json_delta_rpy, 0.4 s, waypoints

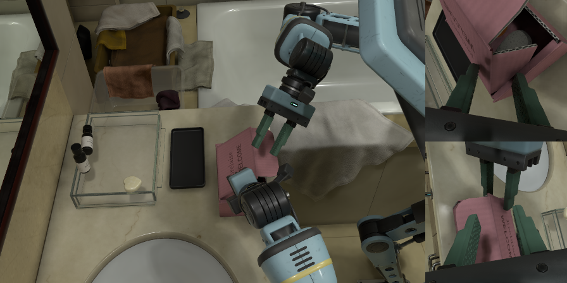R 484 -49 177, 49 56 -66, 81 -1 59, 39. L 548 3 90, 19 -67 -72, -38 62 -68, 40. Base. Camera 590 630 970, 1 -66 -75, -100 4 -5

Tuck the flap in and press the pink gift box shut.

{"right": {"position": {"x": -3.7, "y": 4.9, "z": -0.8}, "rotation": {"roll": 0.2, "pitch": 0.2, "yaw": -0.4}}, "left": {"position": {"x": 0.1, "y": 0.5, "z": -0.6}, "rotation": {"roll": 0.2, "pitch": 0.0, "yaw": 0.0}, "grip": 0.36}}
